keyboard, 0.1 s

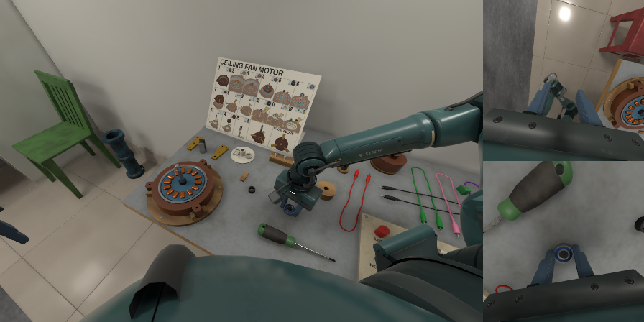R 146 490 280, 0 100 0, -75 0 66, 33. L -406 323 102, 0 100 1, 45 -1 89, 46. Base. Head -18 46. Camera 505, 0 72 70, 100 0 0

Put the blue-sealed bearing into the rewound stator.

R> a3 r8 w1 x32
